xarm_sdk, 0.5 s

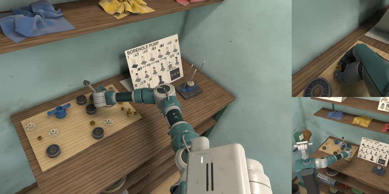R 585 -622 24, 62 -17 -77, -27 -96 0, 5, tips 16 32 124, 16 60 125, 6 44 68, -10 41 60, -21 40 54. Base. Camera 226 129 886, 4 -69 -72, -98 -18 12
arm.set_servo_cartesian([584.9, -621.8, 23.8, 179.9, -39.9, -15.5])
arm.set_gripper_position(47)
arm.move_thumb(15.9, 31.9, 124.1)
arm.move_index(15.9, 60.4, 125.1)
arm.move_middle(6.4, 44.0, 67.6)
arm.move_ring(-9.8, 40.7, 60.2)
arm.move_little(-21.4, 40.4, 54.3)
base.move(0.0, 0.0, 0.0)

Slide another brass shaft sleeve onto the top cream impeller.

arm.set_servo_cartesian([573.1, -627.3, 89.2, 179.9, -39.9, -16.0])
arm.set_gripper_position(0)
arm.move_thumb(15.9, 38.2, 122.9)
arm.move_index(16.7, 54.5, 123.7)
arm.move_middle(6.3, 43.9, 67.2)
arm.move_ring(-9.9, 41.0, 60.0)
arm.move_little(-21.0, 40.4, 54.2)
